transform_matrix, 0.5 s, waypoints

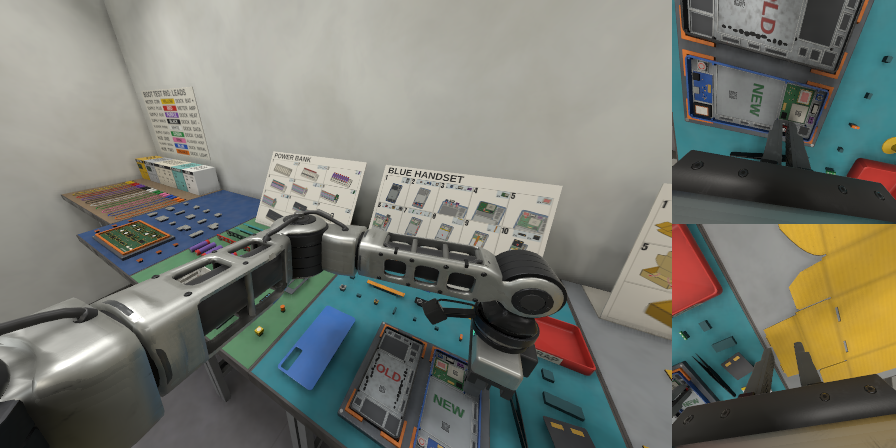R 431 -289 84, 0 0 -100, -18 -98 0, 29. L 405 -41 31, 0 0 -100, 100 -1 0, 7. Base. Camera 119 46 421, 77 45 -46, 50 -87 0
right matrix: 0.983 -0.182 -0.002 0.431 -0.182 -0.983 -0.002 -0.289 -0.002 0.003 -1.000 0.084; gripper: 0.029
left matrix: 0.009 1.000 -0.002 0.405 1.000 -0.009 0.003 -0.041 0.003 -0.002 -1.000 0.031; gripper: 0.007
base: 0.000 0.000 0.000

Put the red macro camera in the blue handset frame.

left matrix: 0.009 1.000 0.005 0.405 1.000 -0.009 0.007 -0.042 0.007 0.005 -1.000 0.029; gripper: 0.017
